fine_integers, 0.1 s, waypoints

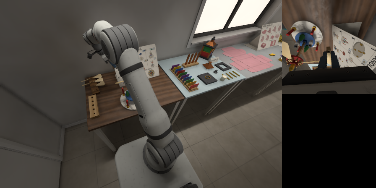R 668 75 264, 0 -38 -92, 100 4 -2, 11. Base. Camera -5 123 728, 59 -22 -78, -36 -93 0
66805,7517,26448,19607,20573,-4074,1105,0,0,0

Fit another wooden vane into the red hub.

61457,1275,29036,19665,20474,-4180,630,10,-2,1
